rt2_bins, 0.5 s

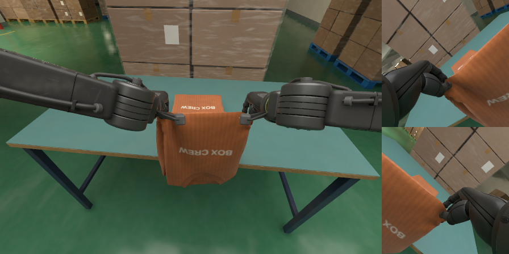R 499 -160 276, 30 2 -95, 95 3 30, 1, tips 13 36 103, 18 51 107, 0 48 106, -10 40 102, -23 41 92. L 504 74 276, 31 -2 -95, -95 7 -31, 0, tips 17 -40 101, 16 -52 106, 4 -47 104, -11 -43 102, -23 -44 92. Base. Head 0 42. Camera 137 -1 567, 74 0 -67, 0 -100 0

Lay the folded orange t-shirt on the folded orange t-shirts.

0 128 128 128 128 128 128 255 128 128 128 128 128 128 128 128 128 128 128 128 128 128 128 128 128 128 128 128 128 255 128 128 128 128 128 128 128 128 128 128 128 128 128 128 128 130 128 128 128 128
